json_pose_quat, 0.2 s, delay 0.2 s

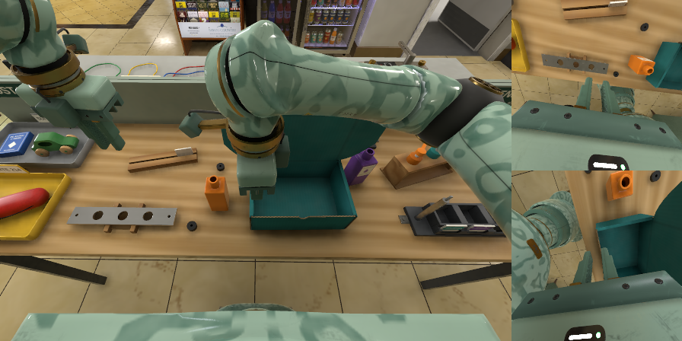R 334 0 1026, 0 -1 -100, 100 3 0, 18. L 410 269 1059, 0 0 -100, -9 -100 0, 18. Base. Head 0 55. Camera 143 2 1351, 57 0 -82, 0 -100 0
{"right": {"position": [0.334, 0.000, 1.026], "rotation": [0.006, 0.695, 0.719, -0.005], "gripper": 0.018}, "left": {"position": [0.410, 0.269, 1.059], "rotation": [0.002, 0.999, -0.046, 0.000], "gripper": 0.018}, "base": [0.000, 0.000, 0.000], "head": [0.001, 0.961]}

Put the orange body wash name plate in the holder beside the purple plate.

{"right": {"rotation": [0.005, 0.695, 0.719, -0.004]}, "left": {"position": [0.410, 0.268, 1.059]}, "base": [0.001, 0.044, 0.003]}
